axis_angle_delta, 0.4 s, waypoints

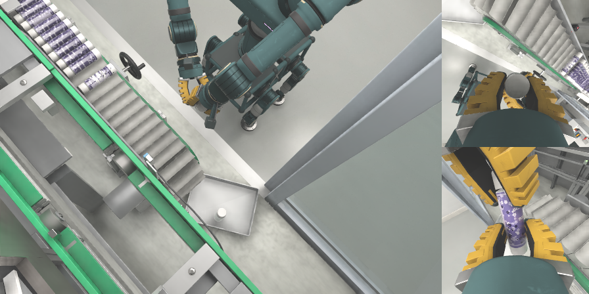R 606 158 416, 41 77 -49, 88 -48 -1, 31. L 622 194 462, 16 -32 -93, 42 -83 36, 30. Camera 949 476 1359, -29 -16 -94, -71 69 10

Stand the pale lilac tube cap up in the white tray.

right rotation: 0.87 -0.24 -0.43 0.1; gripper: 5.7
left position: 0.0 0.0 0.0; rotation: -0.03 0.97 -0.25 0.1; gripper: 2.5
